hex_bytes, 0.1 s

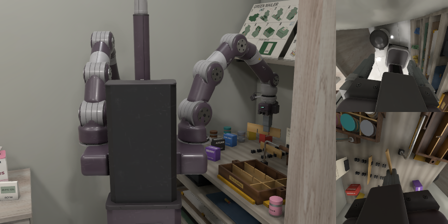R 443 441 1571, 0 100 0, -70 0 -72, 3. L -260 472 1696, 0 100 0, 100 0 2, 94. Base. Camera 605, 0 22 97, 100 1 0

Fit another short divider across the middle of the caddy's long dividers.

8649347948007FB6ADFFB800800800800800800000800800800
